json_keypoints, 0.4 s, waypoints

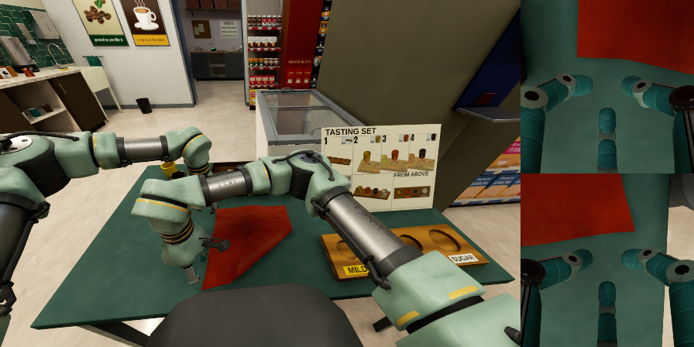R 329 142 65, 1 2 -100, -75 66 1, 32, tips 0 -24 147, 21 12 146, -21 12 147. L 525 137 66, 0 2 -100, -78 -62 -1, 32, tips 0 24 147, 21 -12 146, -21 -12 146. Base. Head -5 38. Camera 112 -5 523, 78 -7 -62, -9 -100 0
{"right": {"points": [328.0, 139.8, 185.4, 348.5, 125.1, 65.2, 309.1, 159.7, 65.6], "thumb": [0.0, -24.4, 146.6], "index": [20.7, 12.1, 146.4], "middle": [-21.0, 12.0, 146.9]}, "left": {"points": [524.6, 134.6, 185.9, 504.3, 121.0, 65.6, 544.9, 153.4, 66.3], "thumb": [0.0, 24.0, 146.5], "index": [21.1, -11.8, 146.2], "middle": [-20.6, -11.9, 146.4]}, "base": [0.0, 0.0, 0.000], "head": [-0.089, 0.662]}

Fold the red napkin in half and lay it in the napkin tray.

{"right": {"points": [328.0, 138.5, 180.0, 348.4, 124.0, 59.8, 309.1, 158.7, 60.3], "thumb": [0.0, -24.7, 146.1], "index": [20.4, 12.1, 146.3], "middle": [-20.9, 12.1, 146.9]}, "left": {"points": [524.4, 133.3, 181.4, 504.0, 119.8, 61.0, 544.9, 152.4, 61.8], "index": [21.3, -11.7, 146.2], "middle": [-20.7, -11.8, 146.3]}, "base": [0.0, 0.1, 0.000]}
